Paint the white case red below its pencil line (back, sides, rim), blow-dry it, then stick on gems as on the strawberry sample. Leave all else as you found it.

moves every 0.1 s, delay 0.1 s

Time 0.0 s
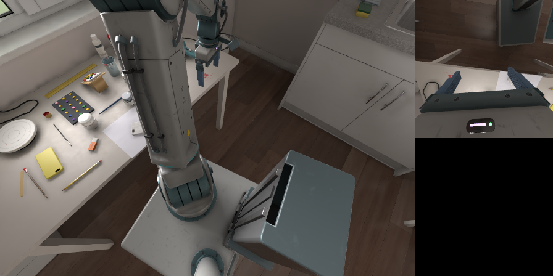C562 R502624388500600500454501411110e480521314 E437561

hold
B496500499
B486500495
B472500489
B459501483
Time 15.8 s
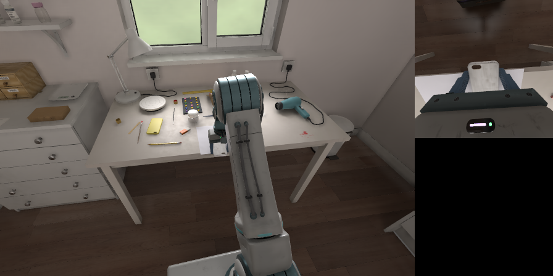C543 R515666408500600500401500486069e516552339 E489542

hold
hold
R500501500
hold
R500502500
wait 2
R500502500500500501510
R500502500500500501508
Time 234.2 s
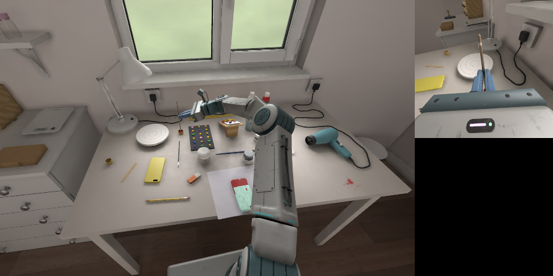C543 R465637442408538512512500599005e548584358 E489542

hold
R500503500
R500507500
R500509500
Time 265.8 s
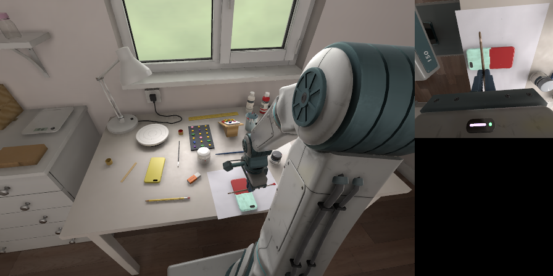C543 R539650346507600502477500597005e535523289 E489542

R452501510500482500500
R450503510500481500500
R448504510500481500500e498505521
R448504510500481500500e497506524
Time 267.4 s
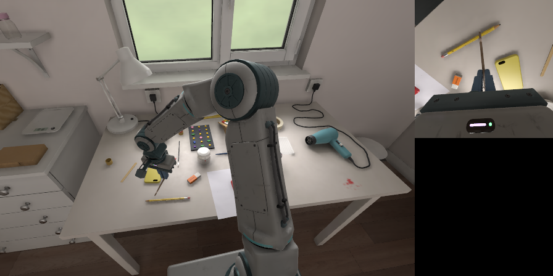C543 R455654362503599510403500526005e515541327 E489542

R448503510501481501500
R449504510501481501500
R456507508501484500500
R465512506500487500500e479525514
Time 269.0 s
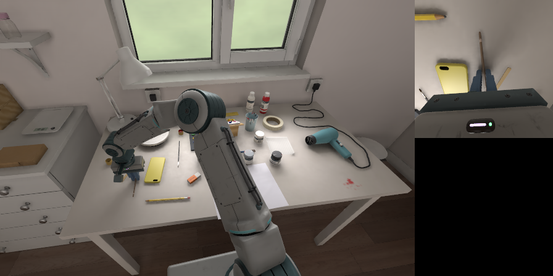C543 R423666368498599511401500486015e496561340 E489542

R500497500
R500495500
R500490500
R500480500
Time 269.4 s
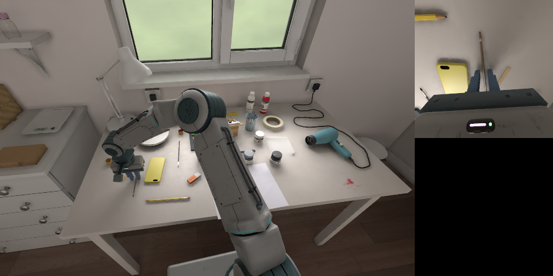C543 R423665368498599511401500486017e496561340 E489542

R500474500
R500475500
R501482500
R500490500
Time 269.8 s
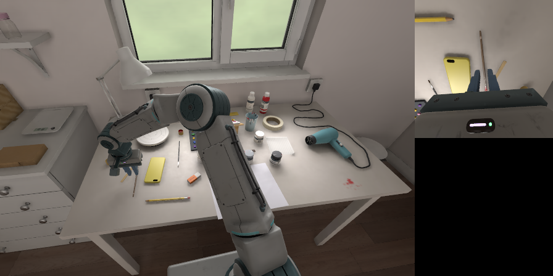C543 R423656368498599511401500486017e498556337 E489542

hold
hold
hold
R500492500
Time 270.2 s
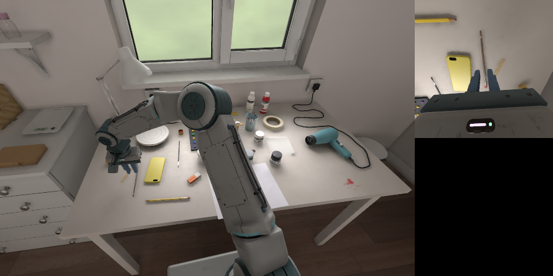C543 R423653368498599511401500486017e499555337 E489542

R500483500
R500478500e506493497
R501480500e506494498
R501488500
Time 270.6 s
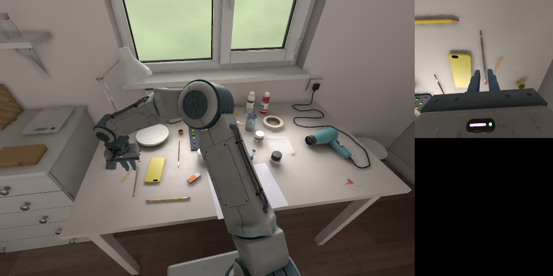C543 R423648368498599511401500486017e500553335 E489542

hold
hold
hold
B496500497
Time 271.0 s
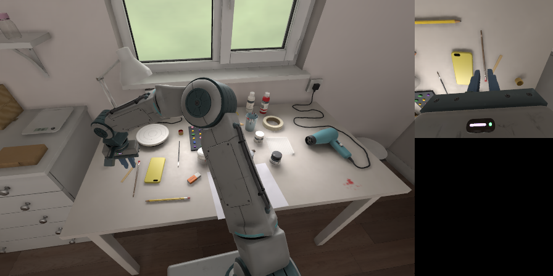C543 R423645368498599511401500486017e501552335 E489542

B484500489
B468501477
R501498499 B453501466
B446502462
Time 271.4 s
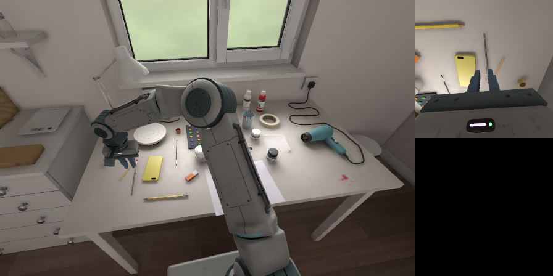C543 R423645368498599511401500486017e501553335 E489542

B446502462
B453502466
B465501476
B482500489
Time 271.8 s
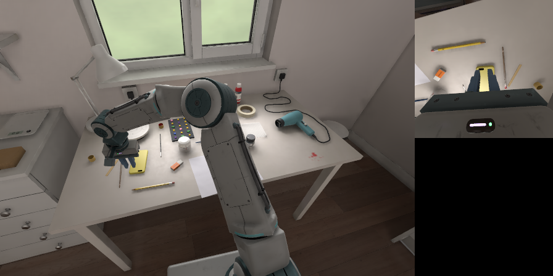C543 R423645368498599511401500486017e501553335 E489542

B498500493
R499501501 B512500481
R500501501 B522499461
R502501502 B529499443
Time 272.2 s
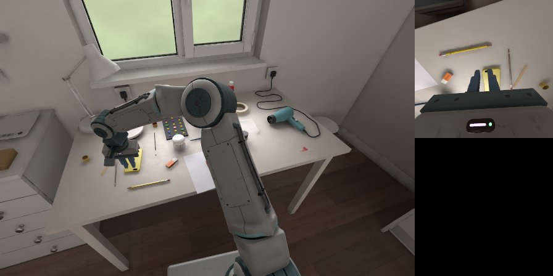C543 R423645368498599511401500486017e501552335 E489542

R502501503 B532498434
B533498433
B531498437
B527499449
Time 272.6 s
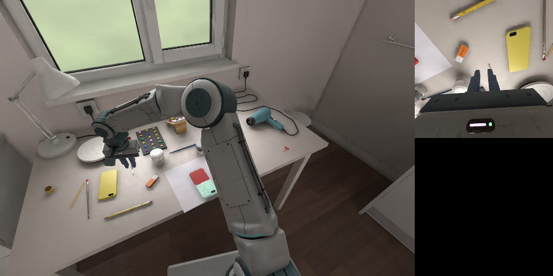C543 R424645369498599511401500486017e501553335 E489542

R500499499 B519499464
B509500483
R499499497 B504500503
B507500522
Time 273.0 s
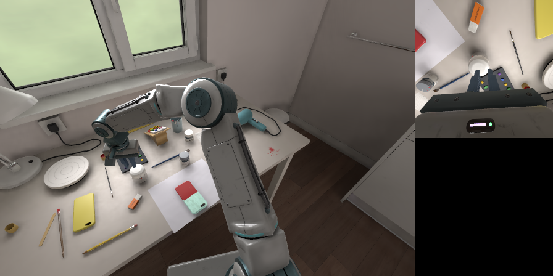C543 R423645368498599511401500486017e501553335 E489542

R498500499 B515500540
B523501554
R499500500 B528501565
R499500499 B531502571
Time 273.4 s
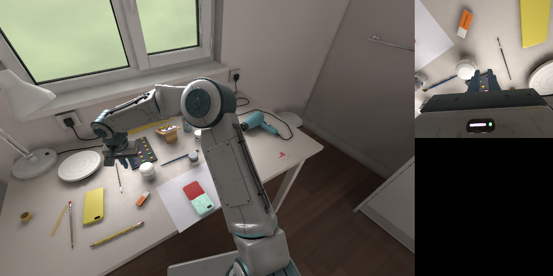C543 R423645368498599511401500486017e498553336 E489542

B531502572
B530502570
B527501561
B522501550
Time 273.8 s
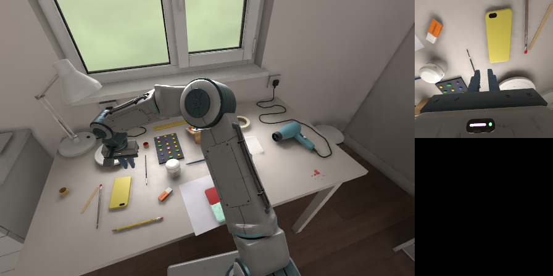C543 R423645368498599511401500486017e501553335 E489542

B515501536
R501499500 B508500520
hold
R502500501
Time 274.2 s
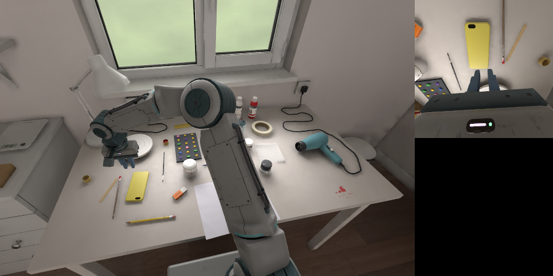C543 R423645368498599511401500486017e501553335 E489542

hold
hold
hold
hold
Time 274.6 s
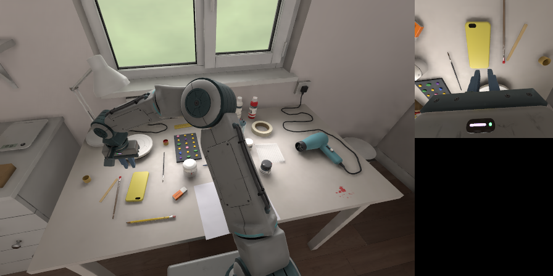C543 R423645368498599511401500486017e501552335 E489542

R502500500
R509500501
R519499503
R534498506500499500500
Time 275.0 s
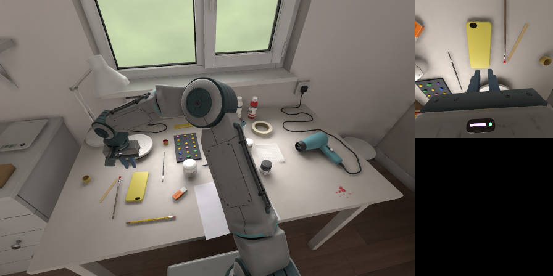C543 R425645368498599511401500486017e502552335 E489542

R546498508500498500497
R552499508e537483493
R553499508500499500500e537485492
R553499509500498500500e536486490
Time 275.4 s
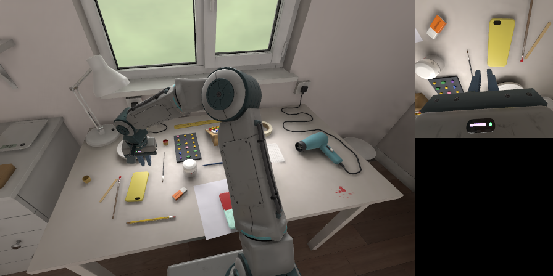C543 R444645371498599511401499484014e518544331 E489542

R553498509e534487487
R553498509500498500500e533488486
R553499508e532489486
R554499509500499499500e530491486
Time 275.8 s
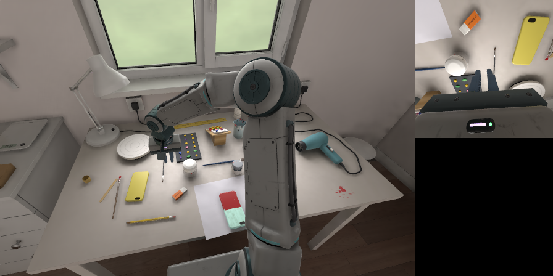C543 R464644375497599512402499482014e529540327 E489542

R553498509500499499497e529492486
R552498509500498500500e528493485
R553499508e528494485
R553499508501498500500e527496486
